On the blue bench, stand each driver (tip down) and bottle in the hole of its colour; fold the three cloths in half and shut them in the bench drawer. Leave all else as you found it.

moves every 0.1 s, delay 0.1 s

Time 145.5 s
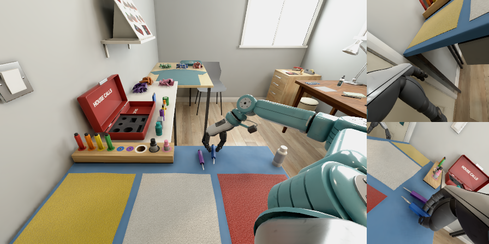C532 R527608368495600492401496510014t515530624i521559625m504559625e595556316 L433631243502600498576497435096t515512623i521394624m504394625e466620169 E450532

R500498500
hold
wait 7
R500494500
R500488500
R497481500
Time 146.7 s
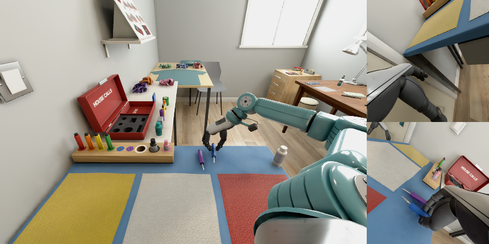C532 R527607368495600492401496510014t515530624i521559625m504559625e595556316 L433631243502600498576497435096t515512623i521394624m504394625e466620169 E450532

R493476501501500500500
R483473502505498501500e496499505
R474474502510496502500e494501507
R466476501514495502500e493497509
R463479499515495503500
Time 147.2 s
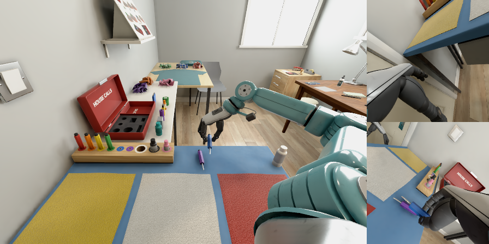C532 R520595369494600499400494507014t515530624i521559625m504559625e594555318 L433631243502600498576497435096t515512623i521394624m504394625e466620169 E450532

R461484496516495503500
R461489493517495503500
R462492491517494503500
R462493491517494504500
R462494491518494504500t500513496
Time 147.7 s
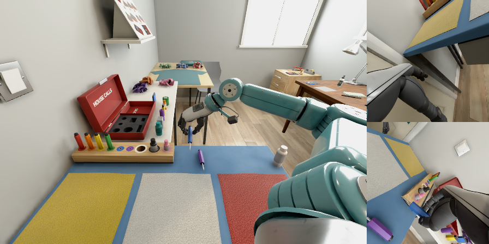C532 R500587368489596527401490495014t515530624i521559625m504559625e590552322 L433631243502600498576497435096t515512623i521394624m504394625e466620169 E450532

R462495490518494504500
R462494490518494503500
R462495490518494503500
R462495491518494504500
R462495491517494504500
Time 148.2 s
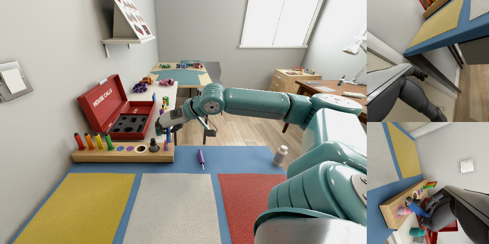C532 R480583364479581555403488481014t515530624i521559625m504560625e583547329 L433631243502600498576497435096t515512623i521394624m504394625e466620169 E450532

R462494491518494503500
R462495491518495503500e469488518
R462495491518495504500
R462494492518494504500
R465497493518494503500
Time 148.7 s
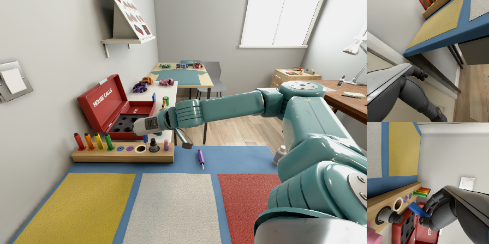C532 R459580360469559575406491468014t515530624i521559625m504560625e568542338 L433631243502600498576497435096t515512623i521394624m504394625e466620169 E450532

R469498496518494503500
R475501498518494504500
R480504500518494504500
R483506502518494503500
R484507503517494503500
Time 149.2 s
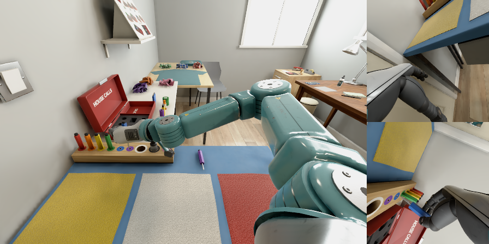C532 R443579359458531585410498456014t515530624i521559625m504560625e553544343 L433631243502600498576497435096t515512623i521394624m504394625e466620169 E450532

R486508504512496502500
R487509506506498501500
R487510508e486503502
R488511508e487501502
R490509507
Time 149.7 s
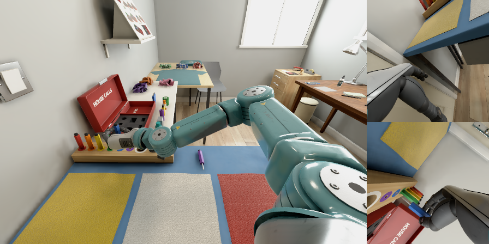C532 R435583361452514586413504451014t515530624i521559625m504560625e546548344 L433631243502600498576497435096t515512623i521394624m504394625e466620169 E450532

R493506505
R497503503
hold
hold
hold
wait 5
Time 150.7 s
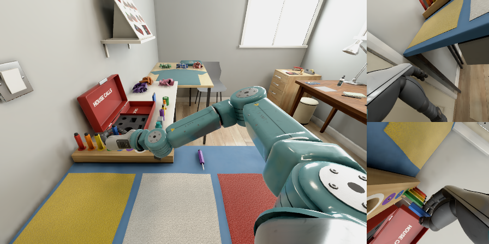C532 R432585364452514586413504451014t515530624i521559625m504560625e543549345 L433631243502600498576497435096t515512623i521394624m504394625e466620169 E450532

R499501499
R499503499t501512497m500495498
R500504499
R500503499
R500503500
R500503500
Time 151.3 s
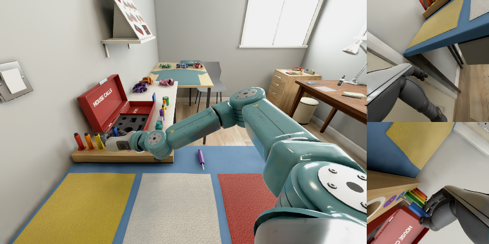C532 R432587363452514586413504451014t515530624i521559625m504559625e542550345 L433631243502600498576497435096t515512623i521394624m504394625e466620169 E450532

R500503500
R500503500
R500503500
R500502500
R500501500
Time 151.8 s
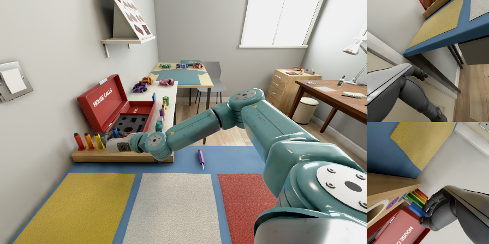C532 R432588363452514586413504451014t515530624i521559625m504559625e542551345 L433631243502600498576497435096t515512623i521394624m504394625e466620169 E450532

hold
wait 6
R500502500
R500504500
R500505500
R500505500
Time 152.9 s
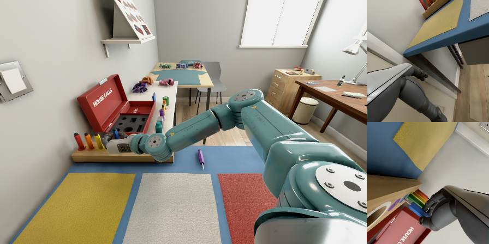C532 R432590363452514586413504451014t515530624i521559625m504559625e542552345 L433631243502600498576497435096t515512623i521394624m504394625e466620169 E450532

R500506500
R500507500
R500508500
R500507500
R500506500
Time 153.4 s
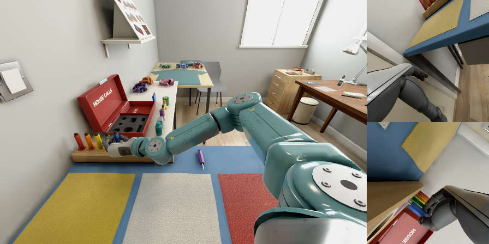C532 R432593363452514586413504451014t515530624i521559625m504559625e541553345 L433631243502600498576497435096t515512623i521394624m504394625e466620169 E450532

R500505500
hold
hold
hold
R501500500t501506499i500496499m500497499
R502500501t501500500i500499500m500499500
